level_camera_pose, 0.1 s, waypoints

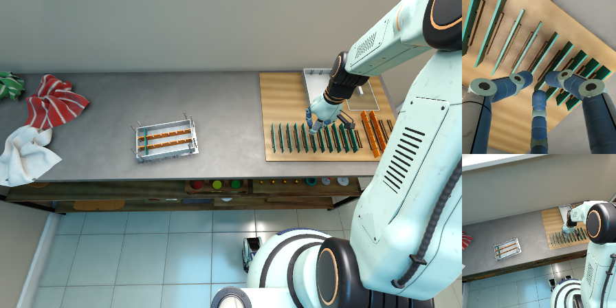R 295 626 408, -1 100 -2, -100 -1 -4, 18, tips 0 -17 147, 14 9 147, -14 9 147. Base. Camera 739, 0 90 43, 100 0 0
R574657352499600498400499496018t500500500i500500500m500500500 B500500500

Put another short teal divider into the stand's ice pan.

R593656353500600498401499490018i499499499m500500499
